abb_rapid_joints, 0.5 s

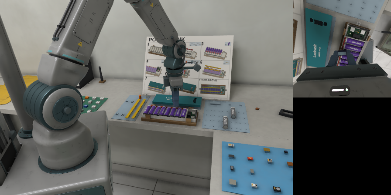R joints -39 33 -8 112 7 35 34, 455 251 59, 0 0 -100, -14 -99 0, 28. Torso joints 526. Base. Camera 221 -528 501, 13 88 -46, 98 -19 -8
MoveAbsJ [-38.6,33.5,-7.6,112.4,7.3,34.7,34.5], vmax, fine, tool0;
g_MoveTo 28.4;
Set_torso [525.7];
Set_base [0.0,0.0,0.0];

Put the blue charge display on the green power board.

MoveAbsJ [-33.6,35.1,-12.1,111.1,12.1,35.0,41.3], vmax, fine, tool0;
g_MoveTo 19.1;
